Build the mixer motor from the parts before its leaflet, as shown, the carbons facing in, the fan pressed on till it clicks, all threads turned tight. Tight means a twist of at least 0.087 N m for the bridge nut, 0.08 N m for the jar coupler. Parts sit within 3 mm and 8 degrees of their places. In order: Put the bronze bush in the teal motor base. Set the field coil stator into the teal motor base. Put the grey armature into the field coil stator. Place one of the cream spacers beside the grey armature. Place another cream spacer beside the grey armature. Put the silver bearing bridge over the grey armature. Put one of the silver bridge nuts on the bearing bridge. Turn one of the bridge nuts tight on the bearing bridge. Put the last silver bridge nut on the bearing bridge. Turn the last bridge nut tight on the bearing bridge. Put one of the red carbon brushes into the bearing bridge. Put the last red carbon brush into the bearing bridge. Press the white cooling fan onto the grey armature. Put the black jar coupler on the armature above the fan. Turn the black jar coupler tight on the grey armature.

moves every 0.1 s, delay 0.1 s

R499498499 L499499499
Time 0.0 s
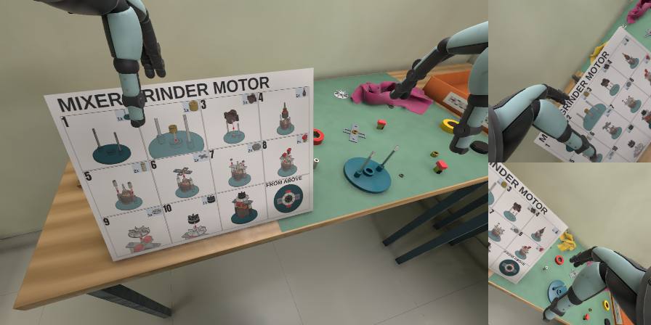C549 R553539297500600500490500599081t513490603i518589604m503590605e622525259 L474535300500600500511500401081t513510603i518411604m503410605e404505262

R499494498e500495498 L500494498e500493495
R500486496501500500500e501484492 L500486496501500500500e501478485
R500478495e501476489 L500477495e502467481
R499473495e500472491 L499473495e503465482
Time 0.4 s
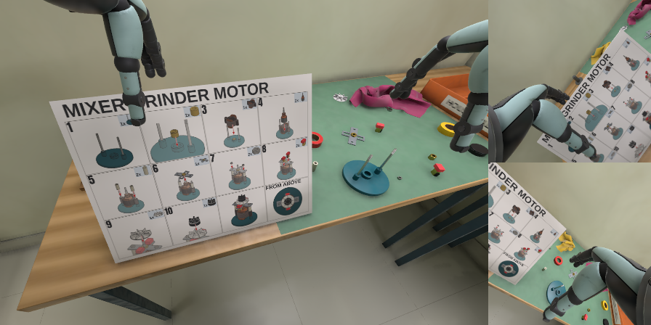C548 R553538299500600500490500599081t513490603i518589604m503590605e622524258 L474535302500600501511501401081t513510603i518411604m503410605e405501258

R499473497e498472494 L499474497e503469485
R499478501e499476495 L499478501e503473489
R499484503e499478495 L499484504e503476492
R499490503e501481495 L499491503e502480495
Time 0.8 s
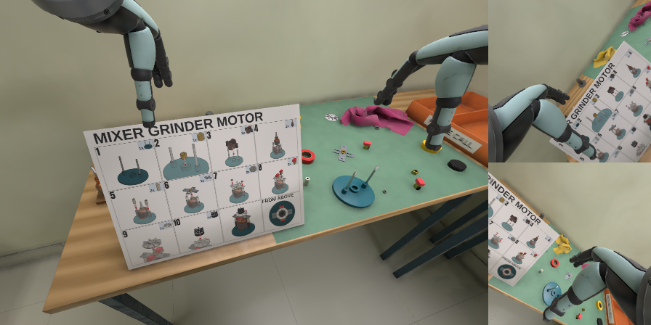C545 R552541306500600500490500599081t513490603i518589604m503590605e621526263 L473537309500600501511501401081t513510603i518411604m503410605e405502260

R499497501500500500500e500491498 L499497501500500500500e501491498
hold
hold
R499497500500500500500
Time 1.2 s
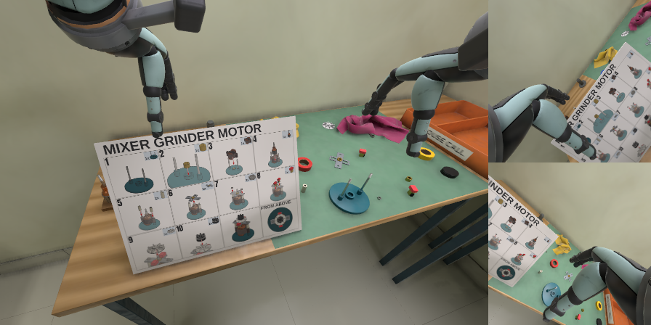C544 R552544310500600500490500599081t513490603i518589604m503590605e621526264 L473540312500600500511500401081t513510603i518411604m503410605e405501261

hold
B503499498
B512494493
B525487485
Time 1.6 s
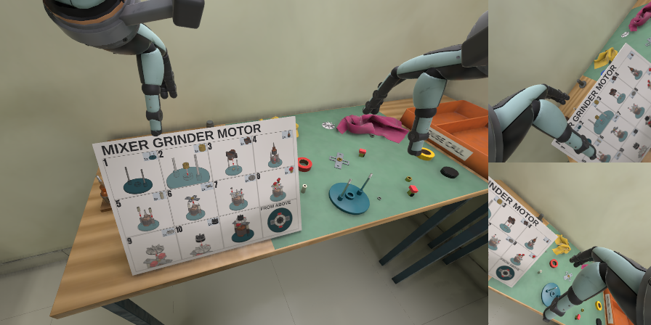C543 R552543310500600500490500599081t513490603i518589604m503590605e622526266 L473540313500600501511501401081t513510603i518411604m503410605e406501263

L503501506499500500500 B534482480
B535482479
L503500504 B528486483
B515492491
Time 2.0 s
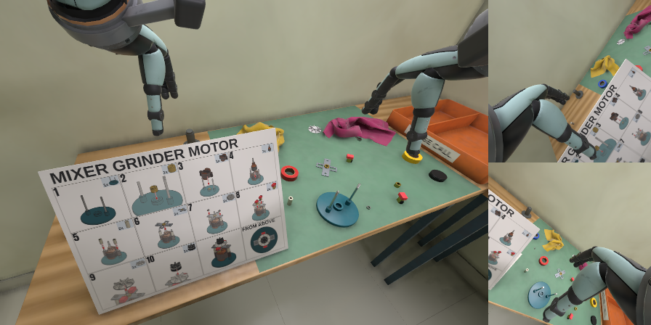C544 R552545310500600499490501599081t513490603i518589604m503590605e619526262 L473541312500600499511499401081t513510603i518411604m503410605e404501257

hold
hold
R497496494
hold
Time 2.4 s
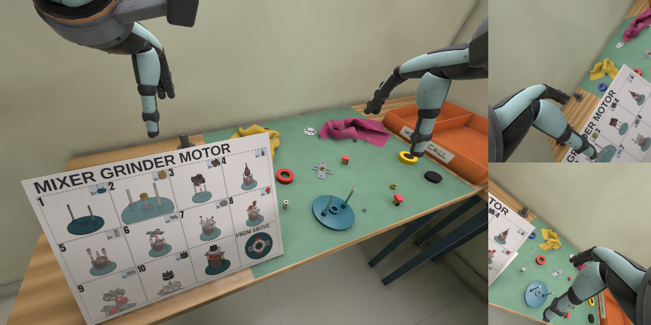C543 R552543309500600501489499599081t513490603i518589604m503590605e622526266 L473540312501600501511501401081t513510603i518411604m503410605e406501263

hold
hold
hold
hold
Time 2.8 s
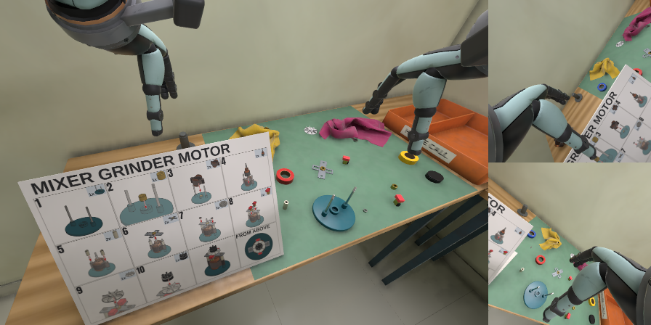C544 R552544309500600499490501599081t513490603i518589604m503590605e620526263 L473540312500600500511499401081t513510603i518411604m503410605e405501260

hold
hold
hold
Ri501500500
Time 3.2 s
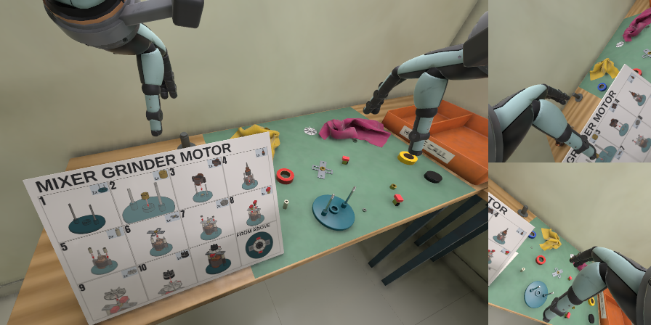C544 R552544310500600500490500599081t513490603i518589604m503590605e621526264 L473540312500600500511500401081t513510603i518411604m503410605e405501261

Ri502500500m501500500
Rm502500500
hold
hold
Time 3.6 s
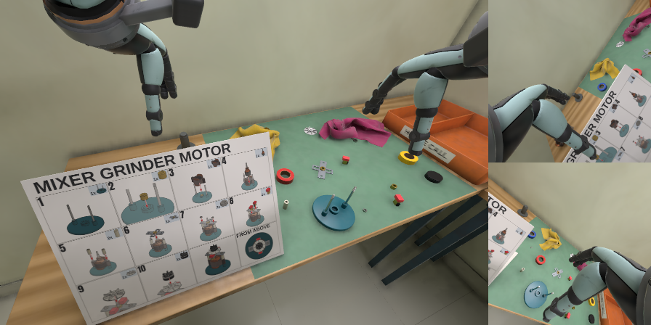C544 R552544309500600500490500599081t513490603i520589604m505590605e621526264 L473540312500600500511500401081t513510603i518411604m503410605e405501261

hold
hold
R506505503500499500500t500501500i500496501m500498500
R514513508500497500500t500507501i500490501m500493500
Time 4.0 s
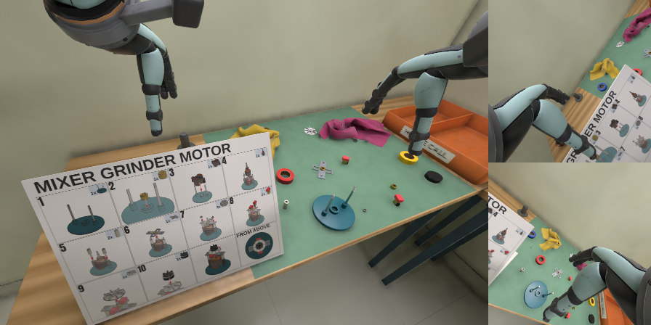C544 R552544310500600500489500599081t513490603i520589604m505590605e621526264 L473540312500600500511500401081t513510603i518411604m503410605e405501261

R522521513500496500500t500512501i500486501m500488500
R528526518500495500500t500515501i500488500m500488500
R531529520501494500500t500513500i500489500m500488500
R533531521501494500500t500512500i500489500m500488500
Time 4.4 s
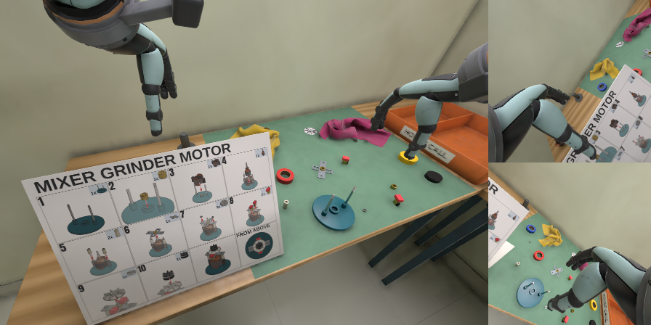C544 R563555317500600499482501598060t513503605i520574605m505577605e626530255 L473540312500600500511500401081t513510603i518411604m503410605e405501261

R532531521501494500500t500513500i500489500m500488500
R532531521501494500500t500511500i500495500m500488500
R533531521501494499500t500503500i500494500m500495500
R533532521500494499500t500503500m500495500
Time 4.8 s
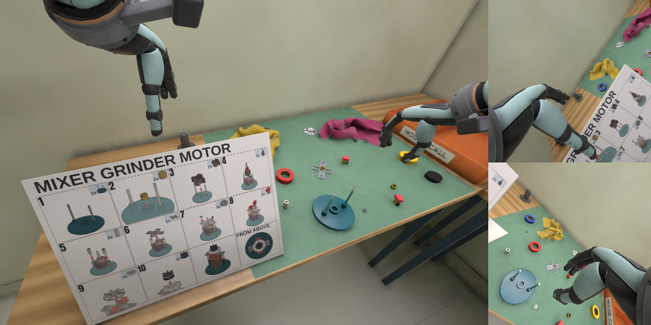C544 R579572328500600500472500596033t513517605i520562606m505562605e629531246 L473540312500600500511500401081t513510603i518411604m503410605e405501261

R532532521500494500500t500502499m500498499
R532531521501494500500t501512497i500494498m500494498
R532531521501494500500t500501500i500499500m500499500
R532531521501494500500t500506499i500497499m500497499
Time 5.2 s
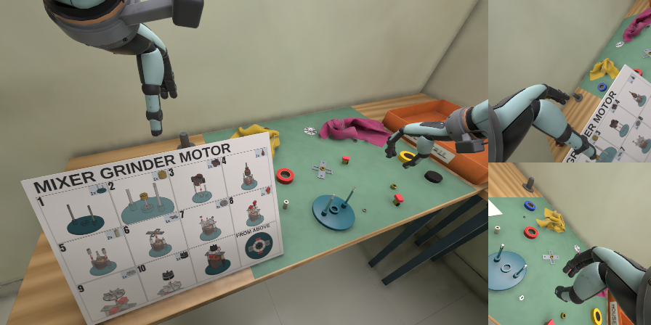C544 R594586338500600500462500593021t513523603i520557605m505558604e629535249 L473540312500600500511500401081t513510603i518411604m503410605e405501261

R532531521501495500500t499496501i500503501m500502501
R532531521500495500500
R532531521500494499500
R531532521501494499500
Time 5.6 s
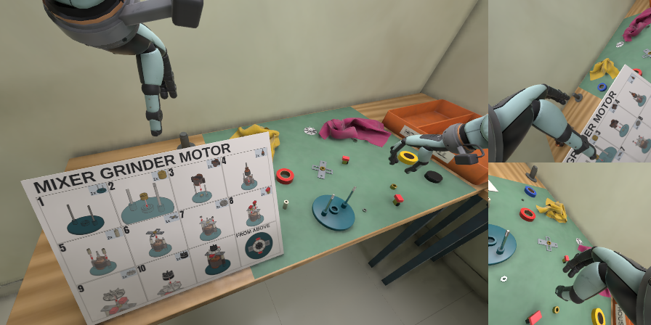C544 R609601348500600499454500589026t512520604i520559606m505559605e629543257 L473540312500600500511500401081t513510603i518411604m503410605e405501261

R530531520501494500500e493525527
R527527519501495500500e491528528
R520520515501496499500e491526523
R513514509500497499500e491518518
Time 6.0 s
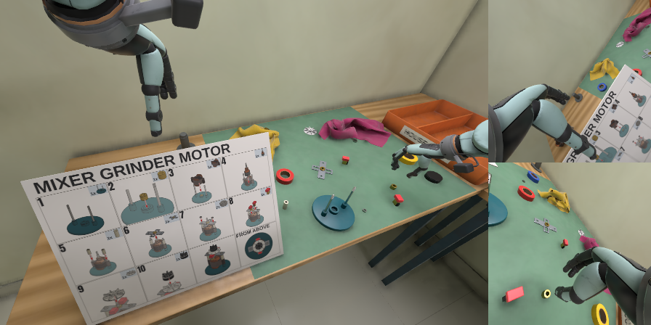C544 R621613356500600500448500585027t512520604i520559606m505560605e626551265 L473540312500600500511500401081t513510603i518411604m503410605e405501261

R505505504
R500500500
hold
hold
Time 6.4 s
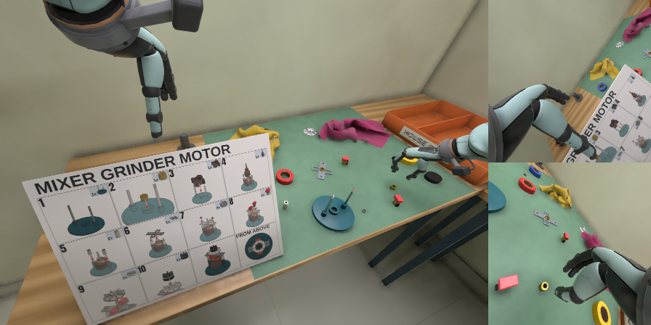C544 R623616358500600500446500584027t512520604i520559606m505560605e624557270 L472541312500600500511500401081t513510603i518411604m503410605e405501261

hold
hold
R498497499
R498495499
hold
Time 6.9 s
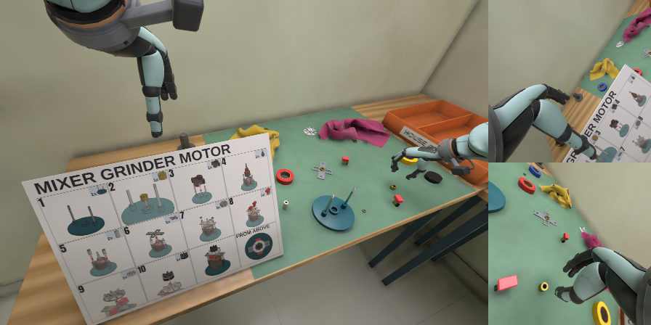C544 R623616358500600500446500584027t512520604i520559606m505560605e624556270 L473541312500600500511500401081t513510603i518411604m503410605e405501261

hold
hold
R498505496
R497513493
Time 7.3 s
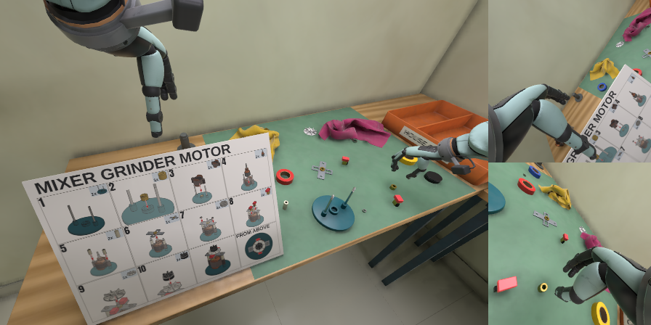C544 R623616358500600500446500584027t512520604i520559606m505560605e624556270 L473541312500600500511500401081t513510603i518411604m503410605e405501261

R497519492
R498522494
R499519496
R499513498
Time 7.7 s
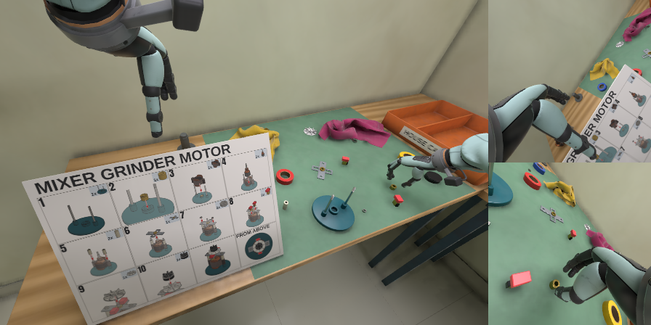C544 R622624356500600500446500584027t512520604i520559606m505560605e625559269 L473541312500600500511500401081t513510603i518411604m503410605e405501261

R498506499
hold
hold
hold
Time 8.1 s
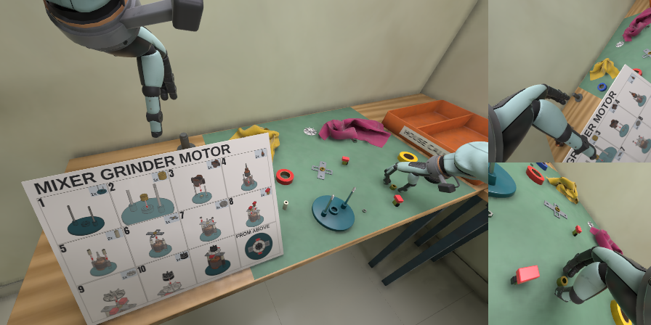C544 R622628356500600500446500584027t512520604i520559606m505560605e624562269 L473541312500600500511500401081t513510603i518411604m503410605e405501261

hold
R499499499
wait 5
R500498498
hold
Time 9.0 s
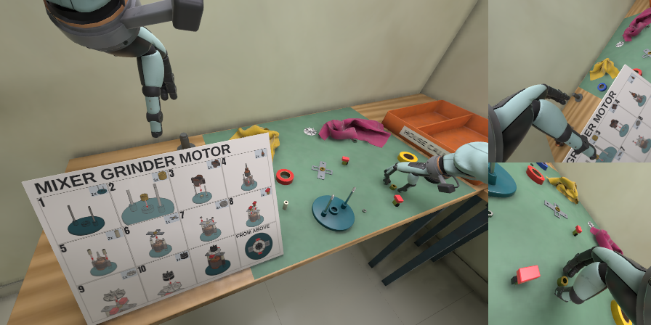C544 R622629356500600500446500584027t512520604i520559606m505560605e624562269 L473541312500600500511500401081t513510603i518411604m503410605e405501261

hold
hold
Rt500504500i500494500m500495500
hold
Rt500504500i500494499m500495500
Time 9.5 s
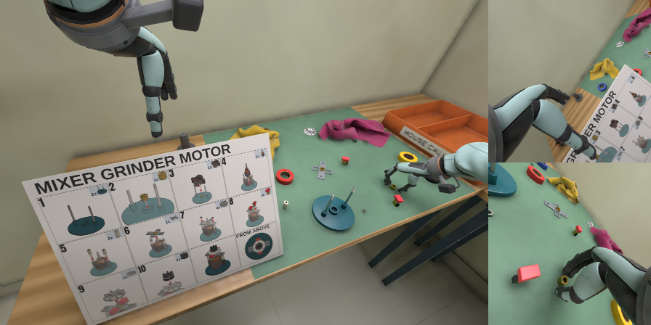C544 R622629355500600500446500584023t512521604i520557606m505557605e625562269 L473541312500600500511500401081t513510603i518411604m503410605e405501261

Rt500504500i500494499m500495500
Ri500495500m500495500
Rt500503500m500495500
Rt500503500i500496500m500495500
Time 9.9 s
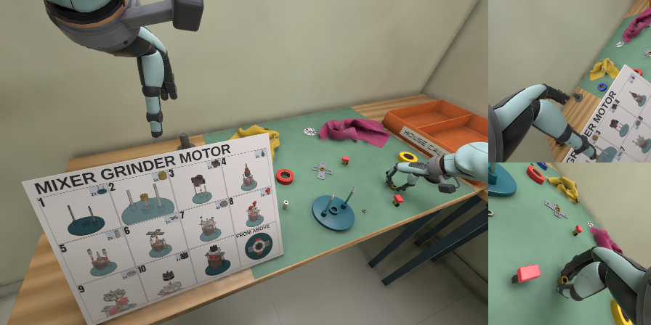C544 R622629355500600500446500584013t513525604i520550605m505551605e625562269 L473541312500600500511500401081t513510603i518411604m503410605e405501261

Rt500499500i500499500m500495500
Rt500501500i500499500m500499500
Rt501505499i500498499m500499499
Rt501510497i499496498m500498498
